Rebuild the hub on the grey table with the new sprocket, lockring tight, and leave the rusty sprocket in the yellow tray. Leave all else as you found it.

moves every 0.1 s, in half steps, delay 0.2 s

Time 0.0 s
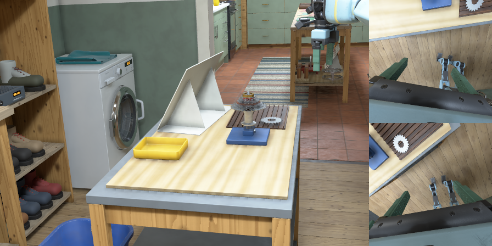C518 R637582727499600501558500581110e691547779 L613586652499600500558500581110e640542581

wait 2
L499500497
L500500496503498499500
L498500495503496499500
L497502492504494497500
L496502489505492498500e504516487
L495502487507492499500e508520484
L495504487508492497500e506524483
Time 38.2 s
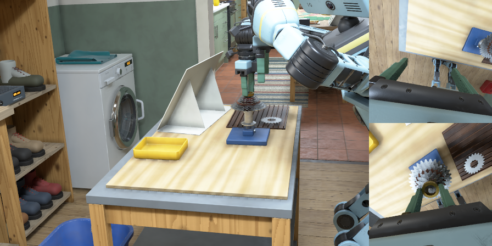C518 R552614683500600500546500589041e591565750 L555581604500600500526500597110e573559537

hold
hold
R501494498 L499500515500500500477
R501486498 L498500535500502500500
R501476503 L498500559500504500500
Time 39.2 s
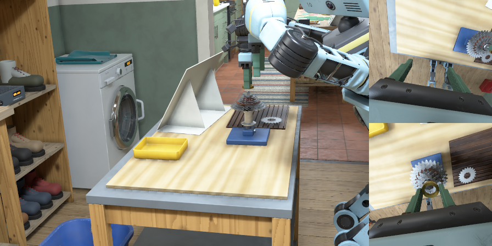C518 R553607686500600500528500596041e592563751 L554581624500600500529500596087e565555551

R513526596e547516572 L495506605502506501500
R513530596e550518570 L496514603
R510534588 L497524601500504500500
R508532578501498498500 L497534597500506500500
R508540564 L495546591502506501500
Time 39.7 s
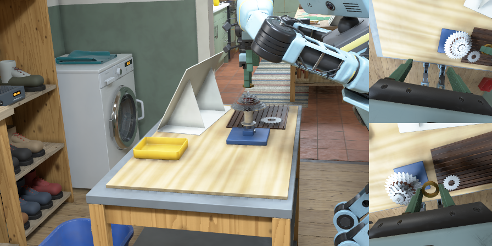C518 R556612710500600499528501596041e603567768 L553583652500600500534500594087e557550576

R506548555 L495554587502506501500
R505560545502500501500 L497560583502506501500e494522571
R504570538 L498564577502506501500e497524570
R504584529 L498568557502506501500e496530549
R503592521500498500500 L499568538
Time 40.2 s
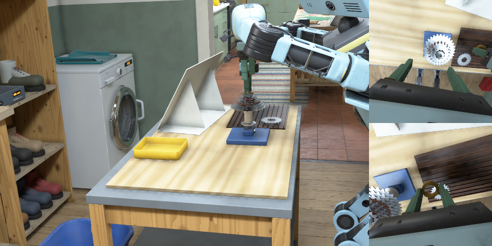C518 R558628727501600500527500596041e613576779 L552598678500600500539500592087e554556602

R503590513 L498554517500502500500
R501580507 L499536506
R501562503 L500518500
R500540500e502512501 L501508498
R500524500
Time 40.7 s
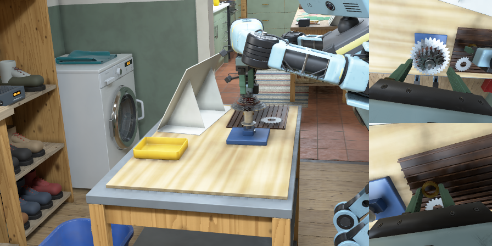C518 R558649730501600500526499597041e615585781 L552610683500600499541500591087e553562607

R500516500
hold
hold
hold
R500500500
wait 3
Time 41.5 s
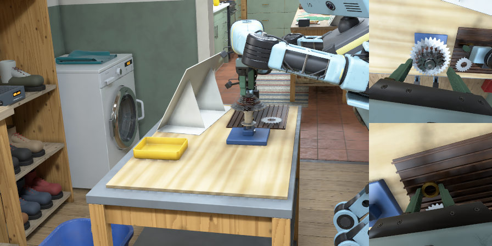C518 R558653730501600500526500597041e615588781 L552611683500600500541500591087e552562607

R500500500500500500513 L503512499502498501500
L504526497
L502538496500496500500
L501538498
L502530501
R500498500 L500518500
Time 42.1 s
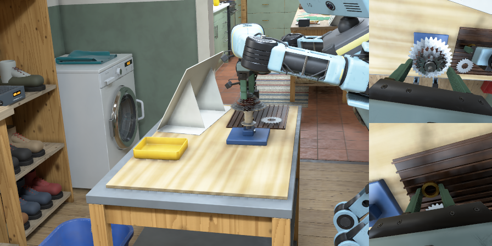C518 R558653730501600500526500597041e615588781 L552616683500600500540500592087e552565606

R500488500 L500508500
R502476501
R508456502 L500500500
R514440503
R530436506
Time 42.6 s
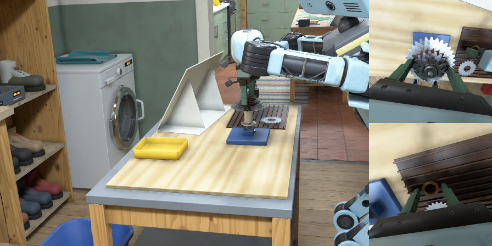C518 R559650730501600500526500597054e616585781 L552620683500600500539500592087e551567606

R545442509
R557452511500500500500
R559462511 L500500500500500500460
R549476509 L500500500500500500460
R530486506 L500500500500500500460
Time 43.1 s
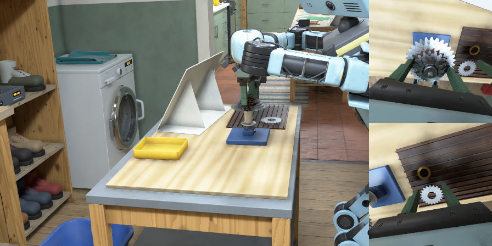C518 R568635732500600500526500597054e623580786 L552620683500600500539500592087e551567606

R514494503 L500500500500500500490
L500500500500500500490
L500500500500500500490
R500500500
hold
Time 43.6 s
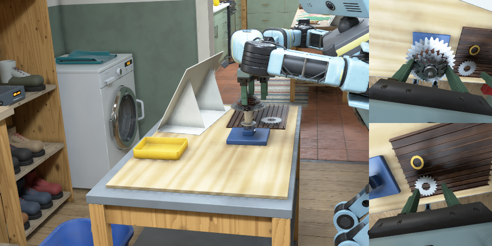C518 R575632733500600500526500597054e628579789 L552620683500600500539500592080e551567606

hold
L500496500
L499492502
L499484502
L499478502502500501500
L499480502
L499484502
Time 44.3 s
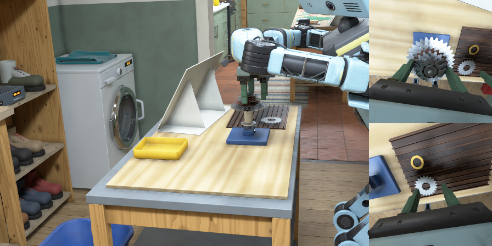C518 R575632733500600500526500597054e628579789 L552618683500600500539500592080e551567606

L499490502
hold
hold
L500494500
L500488500
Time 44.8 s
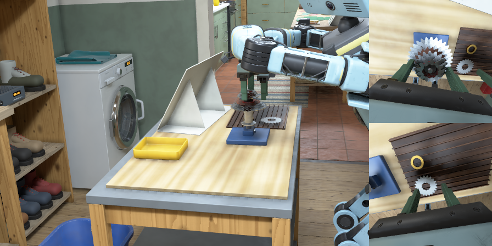C518 R575632733500600500526500597054e628579789 L552616683500600501539500592080e551565606

L500488500
L500490500
L500494500
hold
hold
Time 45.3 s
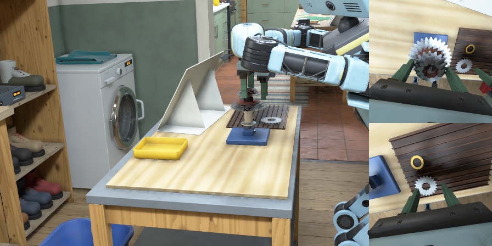C518 R575632733500600500526500597054e628579789 L552613683499600501539499592080e552564606

L500486500
R500498500 L500474500e504482500
R499484497 L501462498e506476501
R496470489499502502500e492480494 L500456496e506476496
R486454469499504502500e472470484 L499446484e506472487
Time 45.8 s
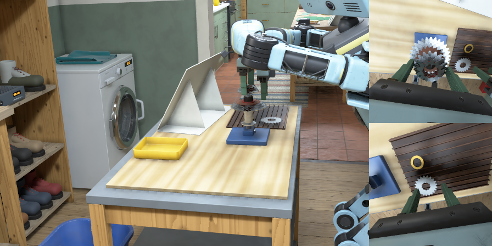C518 R575630733500600500526500597054e628579789 L552609683499600501539500592080e552561606

R477444448500506500500 L498436468
R468446430501506498500 L497436447
R460452418500508500500 L496438431
R458458410500508500500 L497442416
R460460409500508500500e430466430 L499442408e510478418
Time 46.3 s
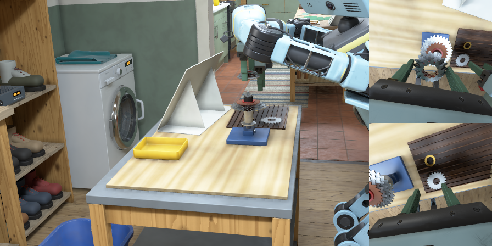C518 R569618721500600500530500595054e619572783 L552595674499600501539499592080e554555600

R459460408499508502500e436464426 L499450403498500499500e513482415
R459460411499508502500e442468422 L498460401e516490414
R459466412500506500500 L497474398e518500409
R461474416500506500500 L497484398
R468492433499506502500 L498492410
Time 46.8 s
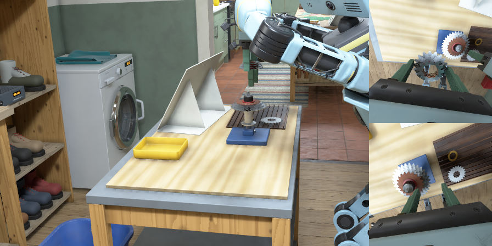C518 R558608696500600500537500593054e600564763 L551582649499600501539500592080e556551578

R480510454499504502500 L499496426
R490524479 L501498449
R496528494 L500500469
R500520500 L500500487
L500500496
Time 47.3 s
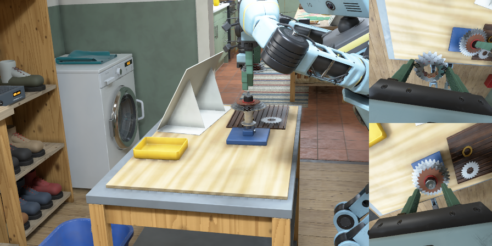C518 R552609683500600500541500591054e592562749 L551580629499600501539500592080e561554558

R500500500500502500500
L500498500
hold
R499502502
R501516503
R503530504
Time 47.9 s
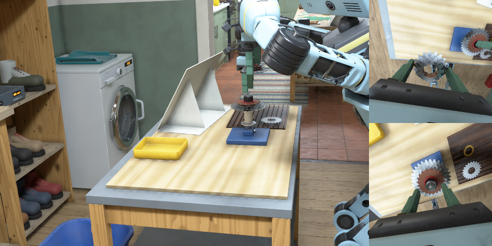C518 R552610683500600500541500591054e591564749 L551581628500600500539500592080e562555557

R502542501
R502544501
R500536500499500497500
R500520500
R500510500500500500500
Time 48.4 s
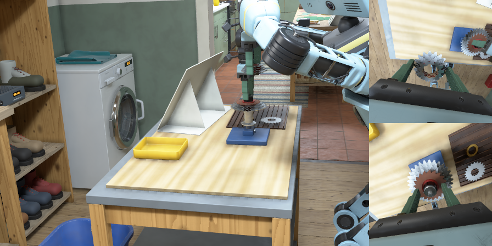C518 R552618684500600500541500591054e591568750 L551581628500600500539500592080e562555557

hold
hold
R500500500500500500460
R500500500500500500460
R500500500500500500460
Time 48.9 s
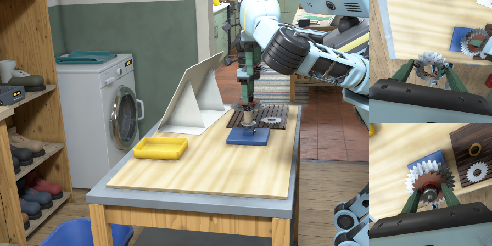C518 R552621684500600500541500591054e591570750 L551581628500600500539500592080e562555557

R500500500500500500490
R500500500500500500490
R500500500500500500490
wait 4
R500488500
R500474500
R500464500
R501460503e505472498
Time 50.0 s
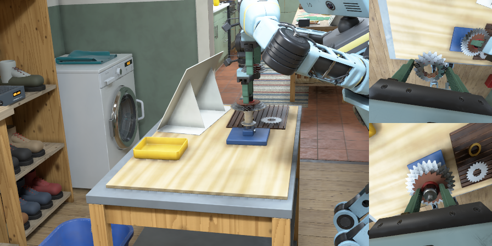C518 R552620684500600500541500591044e591569750 L551581628500600500539500592080e562555557

R501452503
R505450507
R519466525
R532488547
R546508570
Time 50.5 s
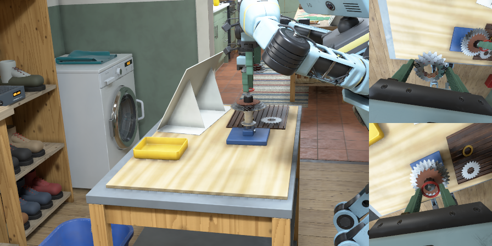C518 R553609684500600500541500591044e592563750 L551581628500600500539500592080e562555557

R556524581
R558534585
R558536585e567522580
R555536579e566520569
R549536569e563522558
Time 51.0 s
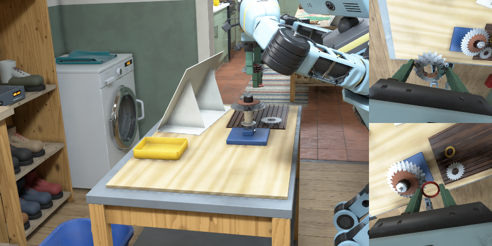C518 R565611702500600500541501591044e604566769 L551581628500600500539500592080e562555557

R540544558e555528547
R534554548e549528540
R527568540
R522578531
R514584521
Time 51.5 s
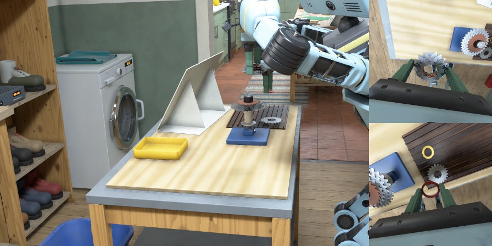C518 R577623720500600500541500591044e620573784 L551581628500600500539500592080e562555557

R509584513
R505566507
R503544504
R500520500
R500506500
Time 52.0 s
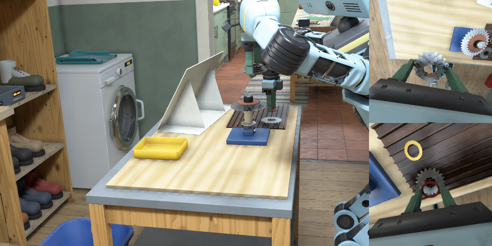C518 R581644725501600500541500591044e626584788 L551581628500600500539500592080e562555557

hold
hold
R499510497
R499520497
R501524498
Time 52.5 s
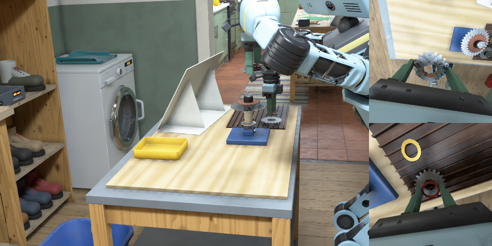C518 R581647725500600500541500591044e626585788 L551581628500600500539500592080e562555557

R500522500e498502499
R500518500
R500512500
R500506500
hold
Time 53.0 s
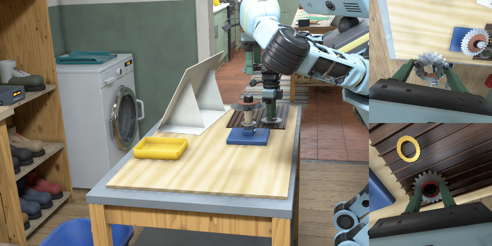C518 R581653725500600500541500591044e625587787 L551581628500600500539500592080e562555557

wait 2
R501500498500498500510
hold
R500500500
hold
R500492500500502500540
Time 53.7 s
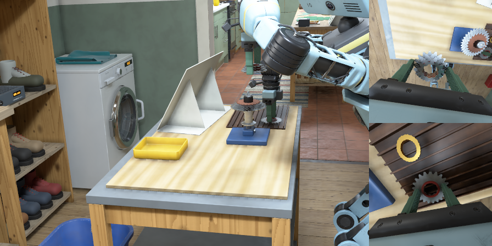C518 R581653725500600500540500591054e625587787 L551581628500600500539500592080e562555557

R500476500500502500540
R500450500500506500530
R498424499502512501500
R495408493500516500500
R490398488500518500500e490448493
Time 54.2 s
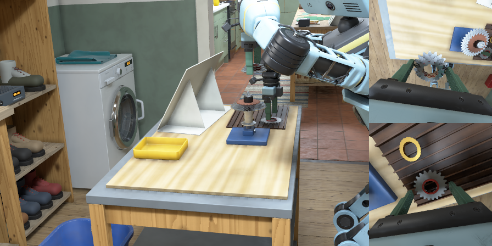C518 R581648725500600500543500591097e626585788 L551581628500600500539500592080e562555557

R487402482500520500500
R481410475500518500500
R478426467501516498500
R473438460500514500500
R466452452500514500500
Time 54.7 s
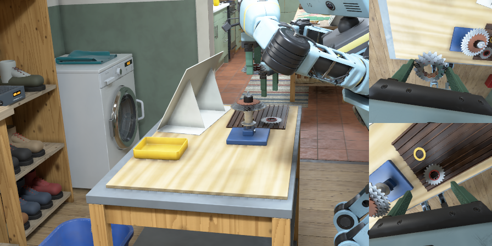C518 R578622721500600500557500582098e622573785 L551581628500600500539500592080e562555557

R460466445500514500500e448472452
R454476435500516500500e443472443
R445478421500518500500e438474431
R441478413500520500500
R440482410500520500500
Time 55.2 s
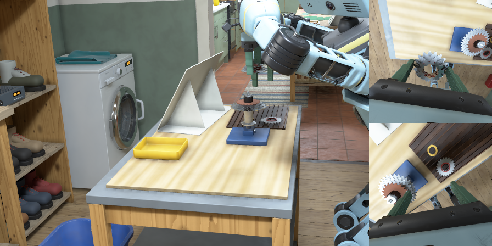C518 R569610707500600500568500573098e608565773 L551581628500600500539500592080e562555557

R445490421499518502500
R457506438499514502500
R471528459499510502500
R487550480500506500500
R496560496
